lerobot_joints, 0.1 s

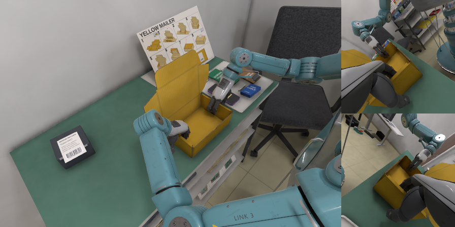R joints 51 19 -45 89 66 -78 -46, 496 -44 846, 7 0 -100, 2 100 0, 47, tips 16 16 124, 21 78 125, 4 78 125. L joints 49 40 -40 89 85 -79 -64, 498 205 845, 7 0 -100, 1 100 0, 46, tips 15 -16 125, 21 -78 125, 4 -78 125. Torso joints 281. Base. Camera 181 507 1471, 51 -45 -73, -71 -70 -6
{"right_j1.pos": 50.8, "right_j2.pos": 19.3, "right_j3.pos": -44.5, "right_j4.pos": 89.3, "right_j5.pos": 65.9, "right_j6.pos": -78.3, "right_j7.pos": -45.5, "right_grip.pos": 49, "right_thumb_x.pos": 15.6, "right_thumb_y.pos": 15.6, "right_thumb_z.pos": 124.1, "right_index_x.pos": 21.5, "right_index_y.pos": 77.5, "right_index_z.pos": 124.9, "right_middle_x.pos": 3.6, "right_middle_y.pos": 77.5, "right_middle_z.pos": 125.1, "left_j1.pos": 48.8, "left_j2.pos": 40.4, "left_j3.pos": -39.7, "left_j4.pos": 88.8, "left_j5.pos": 84.5, "left_j6.pos": -78.9, "left_j7.pos": -63.7, "left_grip.pos": 48, "left_thumb_x.pos": 15.1, "left_thumb_y.pos": -16.2, "left_thumb_z.pos": 124.6, "left_index_x.pos": 20.8, "left_index_y.pos": -77.5, "left_index_z.pos": 125.4, "left_middle_x.pos": 4.1, "left_middle_y.pos": -77.8, "left_middle_z.pos": 124.9, "t1.pos": 281.4, "forward.pos": 0.0, "left.pos": 0.0, "turn_left.pos": 0.0}

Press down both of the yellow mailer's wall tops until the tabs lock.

{"right_j1.pos": 50.8, "right_j2.pos": 19.3, "right_j3.pos": -44.5, "right_j4.pos": 89.3, "right_j5.pos": 65.8, "right_j6.pos": -78.2, "right_j7.pos": -45.6, "right_grip.pos": 49, "right_thumb_x.pos": 15.5, "right_thumb_y.pos": 15.9, "right_thumb_z.pos": 124.0, "right_index_x.pos": 21.5, "right_index_y.pos": 77.6, "right_index_z.pos": 124.9, "right_middle_x.pos": 3.4, "right_middle_y.pos": 77.8, "right_middle_z.pos": 124.9, "left_j1.pos": 48.7, "left_j2.pos": 40.5, "left_j3.pos": -39.7, "left_j4.pos": 89.1, "left_j5.pos": 84.5, "left_j6.pos": -78.9, "left_j7.pos": -63.6, "left_grip.pos": 48, "left_thumb_x.pos": 15.3, "left_thumb_y.pos": -15.6, "left_thumb_z.pos": 124.4, "left_index_x.pos": 20.8, "left_index_y.pos": -77.6, "left_index_z.pos": 125.4, "left_middle_x.pos": 4.1, "left_middle_y.pos": -78.1, "left_middle_z.pos": 124.9, "t1.pos": 281.4, "forward.pos": 0.0, "left.pos": 0.0, "turn_left.pos": 0.0}
